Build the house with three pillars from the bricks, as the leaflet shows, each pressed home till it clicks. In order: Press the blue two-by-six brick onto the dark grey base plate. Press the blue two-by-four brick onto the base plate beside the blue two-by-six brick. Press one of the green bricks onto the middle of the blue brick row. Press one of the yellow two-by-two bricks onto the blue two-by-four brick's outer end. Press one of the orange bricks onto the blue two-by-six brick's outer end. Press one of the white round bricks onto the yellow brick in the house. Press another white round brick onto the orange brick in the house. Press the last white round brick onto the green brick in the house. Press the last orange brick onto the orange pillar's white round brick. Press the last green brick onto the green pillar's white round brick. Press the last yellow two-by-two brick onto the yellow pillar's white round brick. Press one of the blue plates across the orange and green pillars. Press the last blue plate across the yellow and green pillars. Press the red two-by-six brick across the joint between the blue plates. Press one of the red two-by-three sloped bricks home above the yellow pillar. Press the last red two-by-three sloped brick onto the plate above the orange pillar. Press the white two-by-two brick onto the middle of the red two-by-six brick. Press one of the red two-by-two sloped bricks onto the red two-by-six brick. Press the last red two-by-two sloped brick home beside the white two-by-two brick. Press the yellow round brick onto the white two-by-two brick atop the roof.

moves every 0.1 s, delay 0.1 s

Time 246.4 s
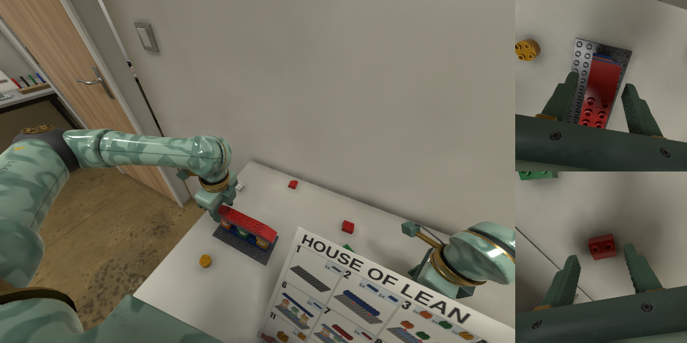C545 R590628279500600500578500562052e630545226 L470614321499600499545501589052e399554317

L496473506500491500500
L493470514500485500500
L487475526500480500500
L484484537500475500500
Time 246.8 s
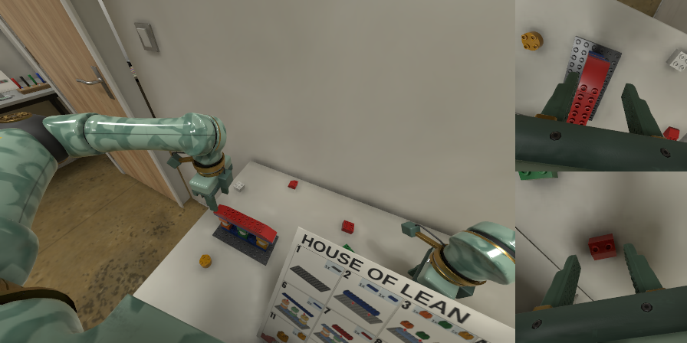C545 R590628279500600500578500562052e630545226 L468603326500600500530500595052e397547317

L486494544500472500500
L493500546500471500500
L506502545500470500500
L518504542501470500500
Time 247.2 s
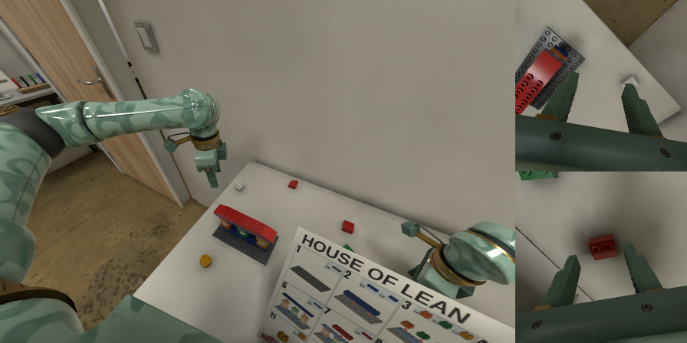C545 R590628279500600500578500562052e630545226 L463601345500600499489501599052e396544316

L526510536501470500500
L528519530501470500500
L523531522501471500500
L516540515501473499500
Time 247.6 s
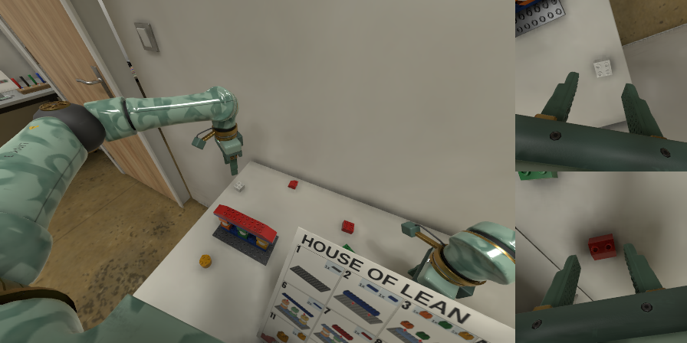C545 R590628279500600500578500562052e630545226 L473607359500600499447501585052e410545323

L510543508502476499500
L506538503502481500500
L503530501501487500500
L501523500501491499500
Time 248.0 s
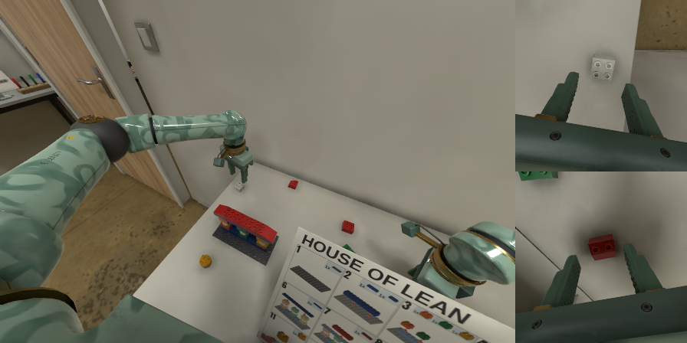C545 R590628279500600500578500562052e630545226 L477625363499600500421500562052e418554325

L500512499
L500504499500499500500
L500500499500500500500
hold
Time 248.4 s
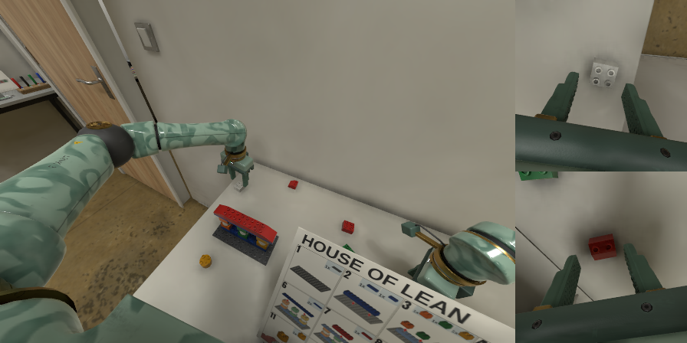C545 R590628279500600500578500562052e630545226 L477628363500600500419500559052e419556325

hold
L499507500
L499515500500499500500
L498518499
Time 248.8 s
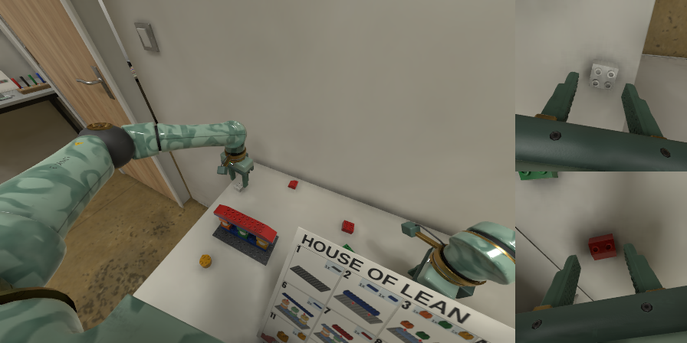C545 R590628279500600500578500562052e630545226 L476631363500600500419500558052e418556325

L498516499
L499511500
L500507500
hold
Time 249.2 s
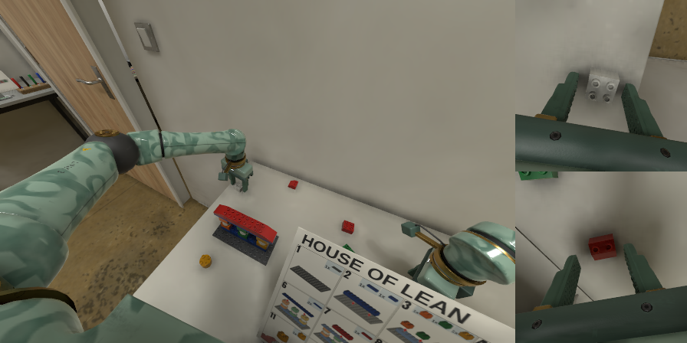C545 R590628279500600500578500562052e630545226 L476637363500600500418500558052e419560324

hold
hold
L499499500500500500460
L499500500500500500460
L500500500500500500460
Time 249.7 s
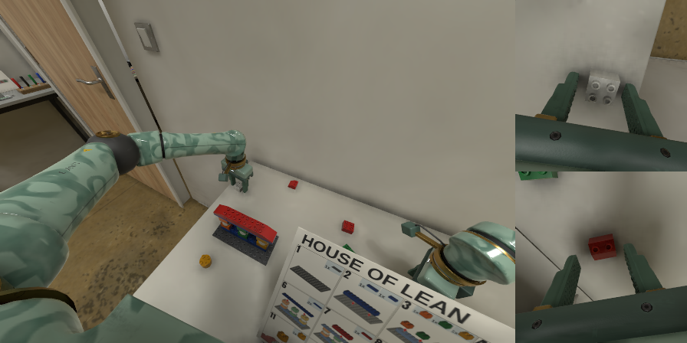C545 R590628279500600500578500562052e630545226 L476637363500600500418500558042e420561324

hold
hold
hold
L500491498500501500500
L502481496500503500500
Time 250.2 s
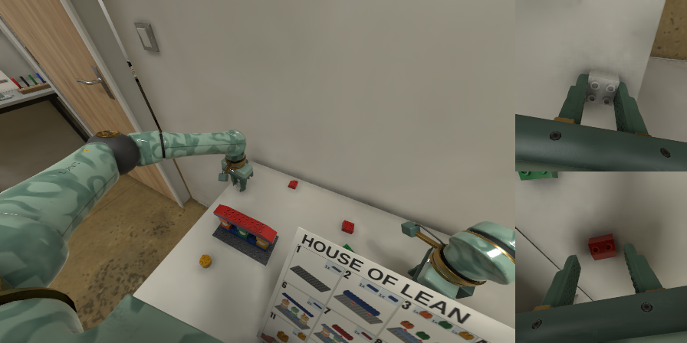C545 R590628279500600500578501562052e630545226 L476636363500600500419500558031e419560324

L507473491500510500500
L512469485500518500500
L519469477500525500500
L524471470499529500500
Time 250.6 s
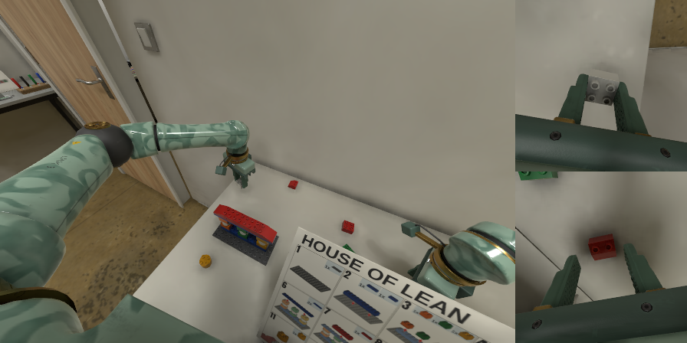C545 R590628279500600500578501562052e630545226 L480625358500600501431500572031e418556325

L525476467499531501500
L522479465500532501500
L516480463500531500500
L509480461499532500500
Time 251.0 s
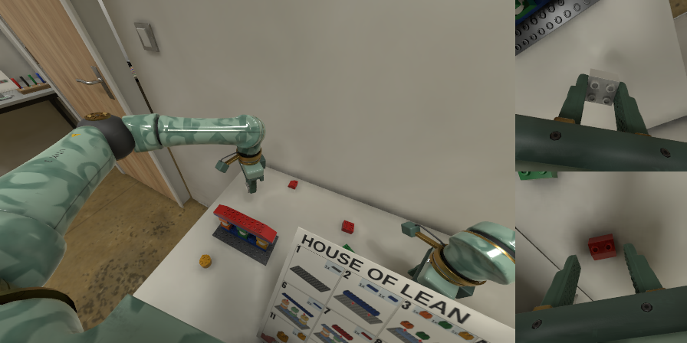C545 R590628279500600500578501562052e630545226 L490615344500600500470500595031e421552326

L501480460499532501500
L494481459499531501500
L489483460499528501500
L486485463499525501500
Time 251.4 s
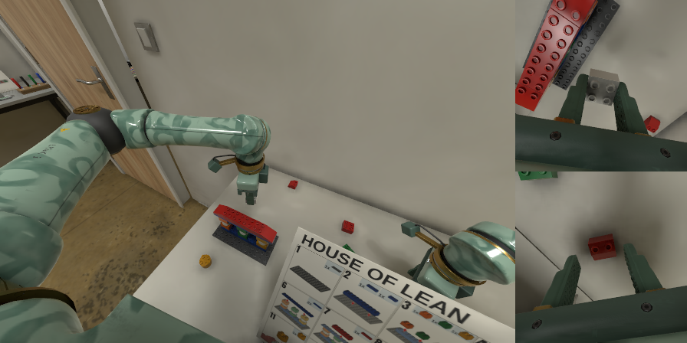C545 R590628279500600500578501562052e630545226 L489606325500600500521500598031e418547326

L487491469499520500500
L490496474499515500500
L494502483499509501500
L497506491499505501500
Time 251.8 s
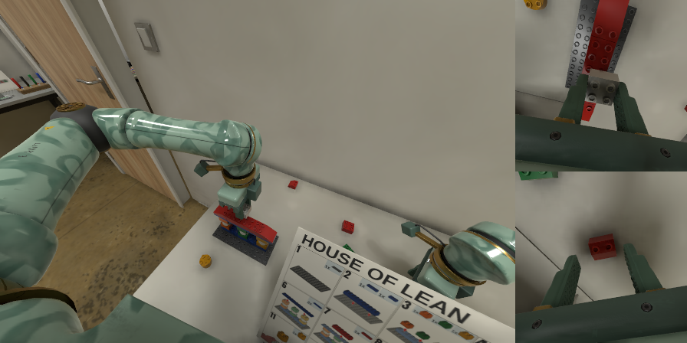C545 R590628279500600500578501562052e630545226 L486604315500600499542501591031e415546325

L499505496500503500500
hold
hold
hold
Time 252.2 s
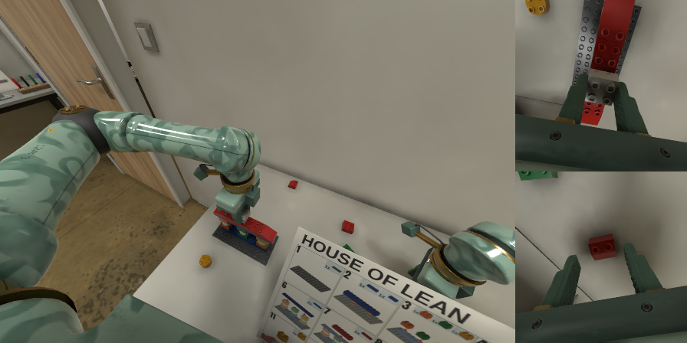C545 R590628279500600500578500562052e630545226 L485605314499600499545501589031e415548325

L501504499
L501507499
L501507500
L500504500500500499500
L500503499
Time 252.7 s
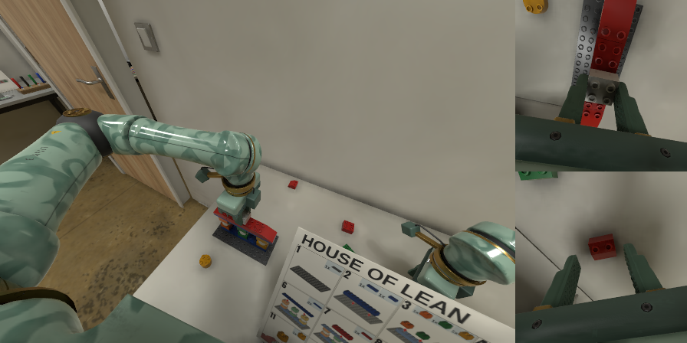C545 R590628279500600500578501562052e630545226 L486608314499600499545501589031e415550325

L500502499
L500502500
L500503500
L500505500
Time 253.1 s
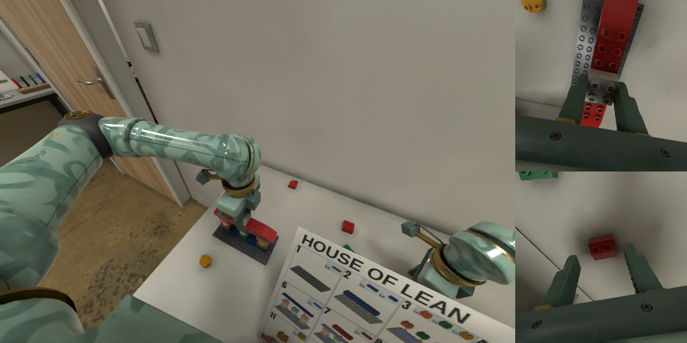C545 R590628279500600500578500562052e630545226 L486609314500600499545501589031e415550324

L500508500
L500508500
hold
hold
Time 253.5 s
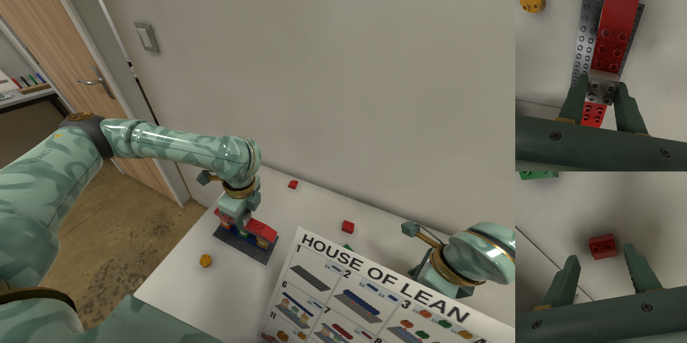C545 R590628279500600500578500562052e630545226 L486610314500600499545501589031e415551325

L500502500
L500500500
L500499500
L500499499500500500521
hold
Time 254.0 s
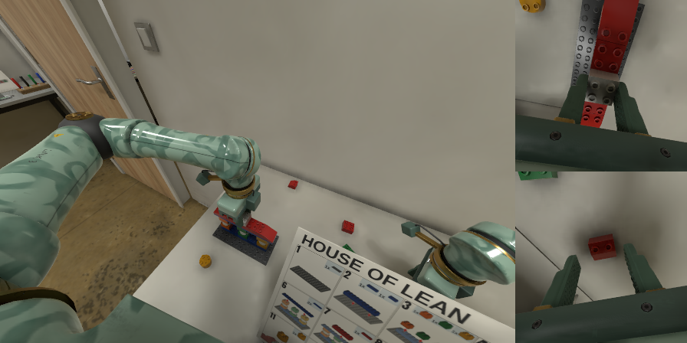C545 R590628279500600500578501562052e630545226 L486610314500600499545501589031e415551324

hold
hold
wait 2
L499491501
L498481503500499500500
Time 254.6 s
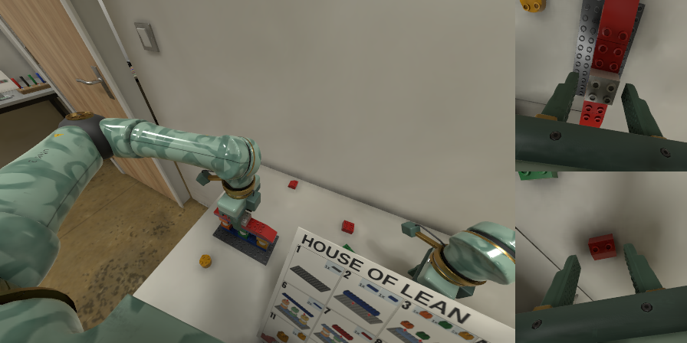C545 R590628279500600500578501562052e630545226 L486608314500600499545501589052e415550324

L495473511500497500500
L492471520500495501500
L488477533500493501500
L485487543500492500500
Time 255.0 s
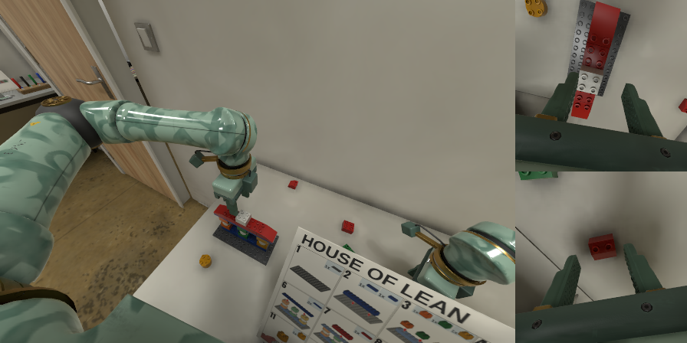C545 R590628279500600500578500562052e630545226 L482597322500600499539501592052e411542324

L483497547501491500500
L483506547501491500500
L485519543501491500500
L487530538501491500500
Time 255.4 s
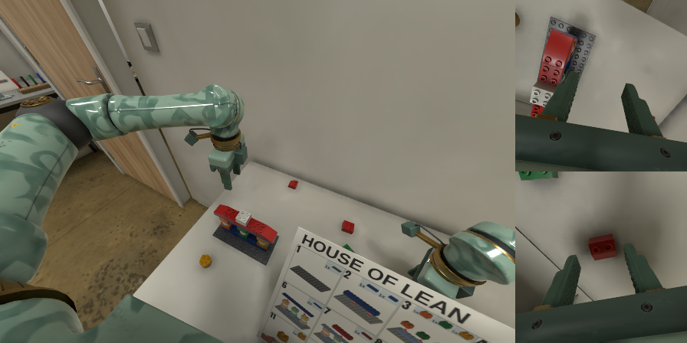C545 R590628279500600500578500562052e630545226 L476598340500600499528501596052e407543322

L491536526501492500500
L494536514501494500500
L497532506501495500500
L499524502
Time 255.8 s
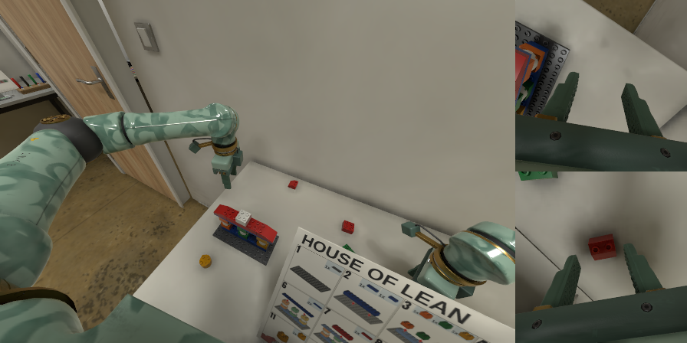C545 R590628279500600500578500562052e630545226 L472613349500600499518501598052e407551321

L500513500
hold
hold
hold
R500512500500501500500
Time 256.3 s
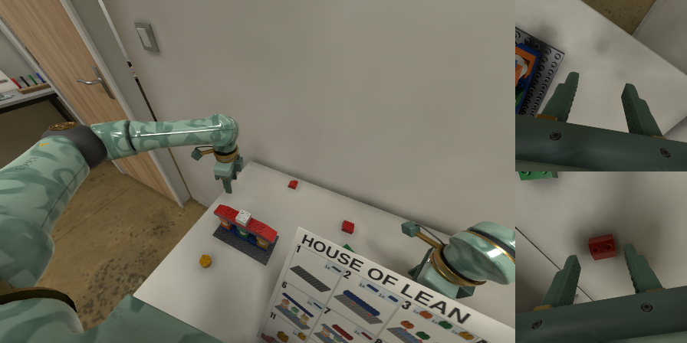C545 R590628279500600500578500562052e630545226 L472618350500600500516500599052e407554321

R501522501 L500499500500499500500
R501519501
R500510500
L500500499
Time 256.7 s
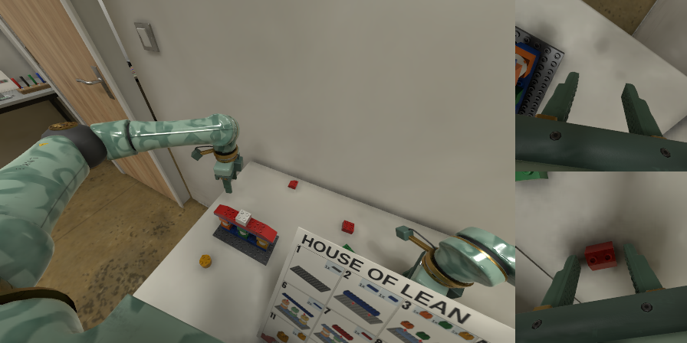C545 R590635279500600499579501561052e629548228 L472618350500600500515500599052e407554321

hold
hold
R500500500501500500460
R500500499501500500460
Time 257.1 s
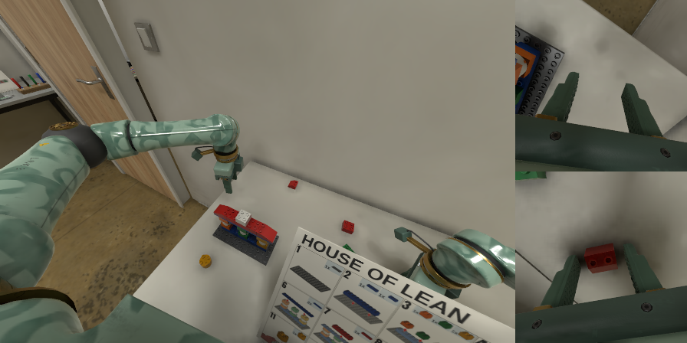C545 R590636279500600500579500561050e629548228 L472618350500600500515500599052e407554321

R500499499500500500465
hold
hold
hold
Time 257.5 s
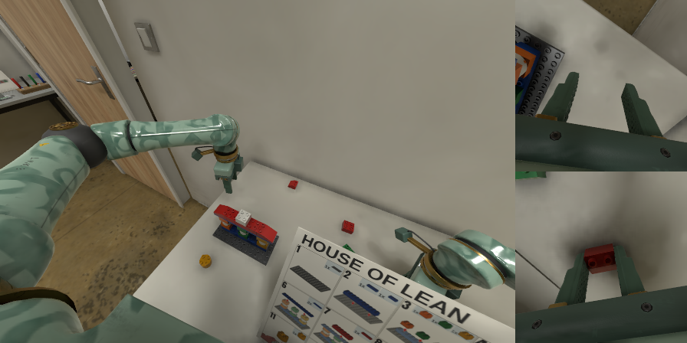C545 R590636279500600500579500561031e629548228 L472618350500600500515500599052e407554321

R498491501
R494481504
R486474509500498499500
R477473515500497500500e495487523
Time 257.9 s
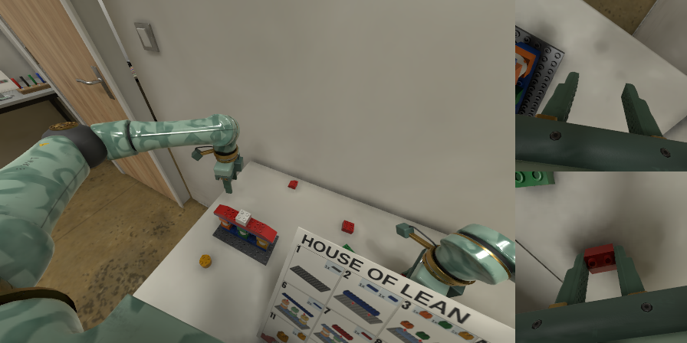C545 R589630281500600500579500561031e629547228 L472618350500600500515500599052e407554321

R468475522500496500500
R462478527499495500500
R458481528499494500500
R456484528500494500500
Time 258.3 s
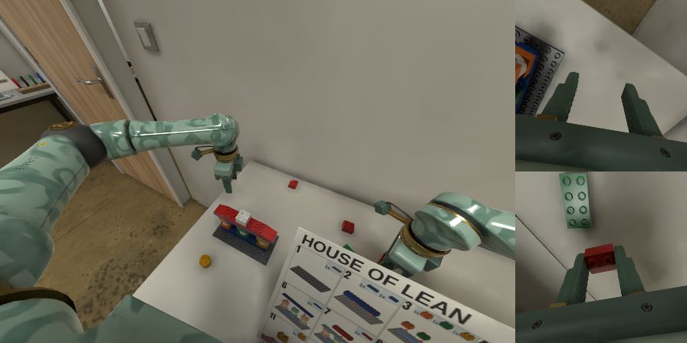C545 R574620290500600499575500567031e625542241 L472618350500600500515500599052e407554321

R455486527501494500500
R454487526501493501500
R453487522500493501500
R451486520500493501500
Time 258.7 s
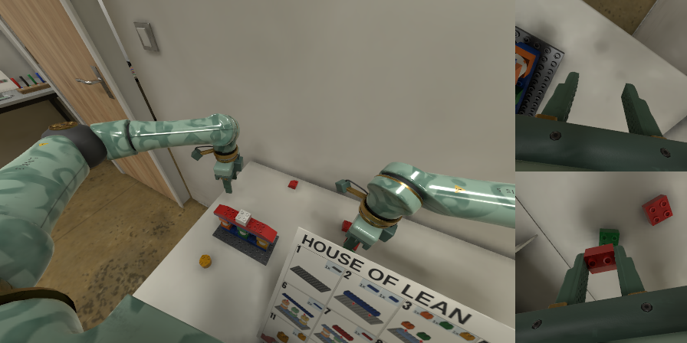C545 R552613303500600499567500575031e610540265 L472618350500600500515500599052e407554321

R450486516501493500500
R449486512501493500500
R448486509500493501500
R448487506500494501500
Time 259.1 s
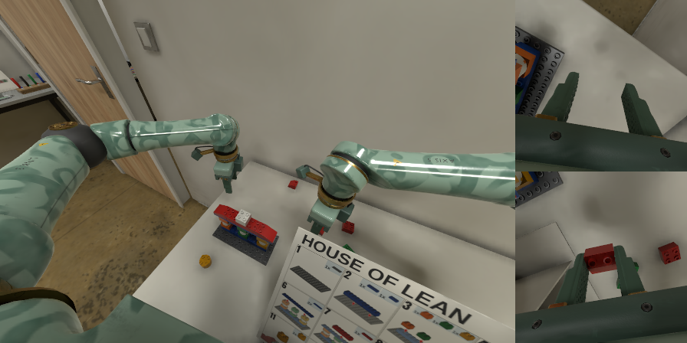C545 R533608308501600499560500580031e598538275 L472618350500600500515500599052e407554321

R448487503500494500500
R448488501501494500500
R450490501501495501500
R455493500500496501500
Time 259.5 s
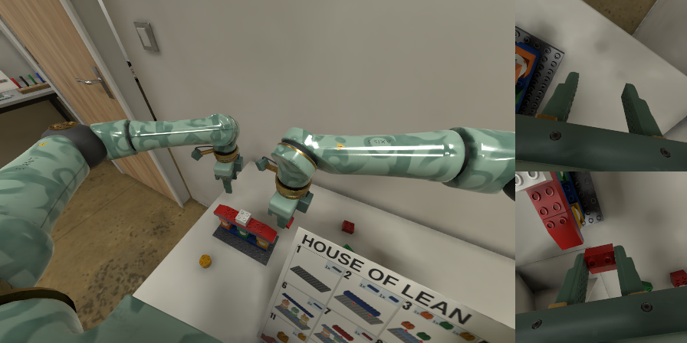C545 R509603309501600499552500586031e575535286 L472618350500600500515500599052e407554321

R464496500500497500500
R472500500501497500500
R481504500
R489506500500499501500
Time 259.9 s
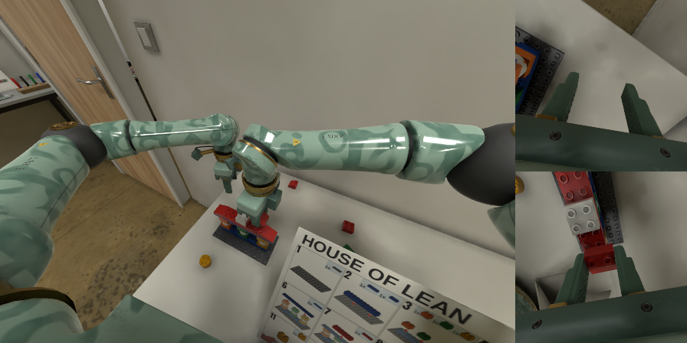C545 R497602309501600499548500588031e565535288 L472618350500600500515500599052e407554321

R496504500
R499501500
hold
hold
R497504498501499500500
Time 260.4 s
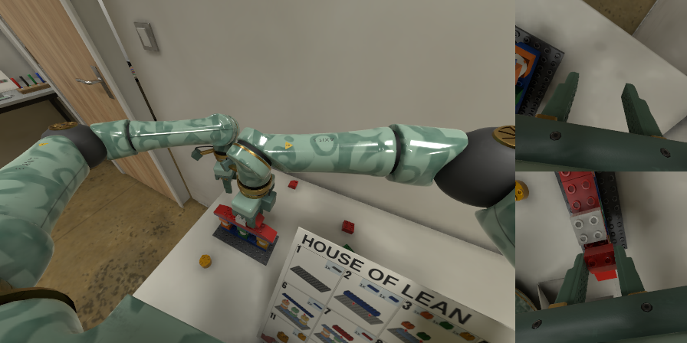C545 R495604310500600499548501588031e563537289 L472618350500600500515500599052e407554321

R495507497
R495507498500499500500
R497505500
R498504500
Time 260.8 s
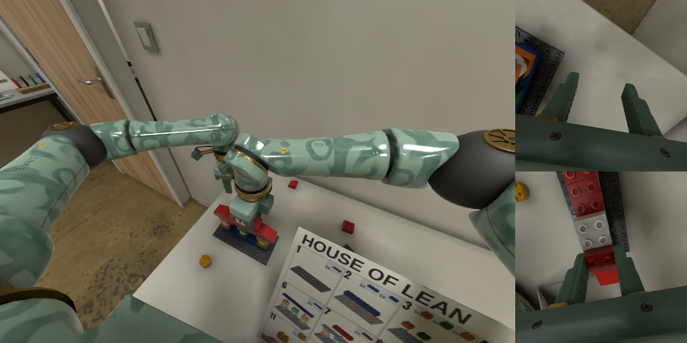C545 R493606309500600500547500588031e561538289 L472618350500600500515500599052e407554321

R499503500
R500502500
R500502500
R500506499
